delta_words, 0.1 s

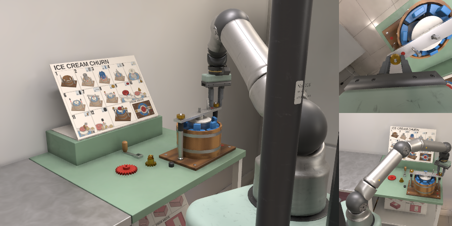R 185 328 1306, 0 100 0, -93 0 -36, 28. Base. Camera 512, 0 27 96, 100 1 0

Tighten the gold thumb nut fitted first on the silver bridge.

R near 1 cw 1 close 14 B500500500
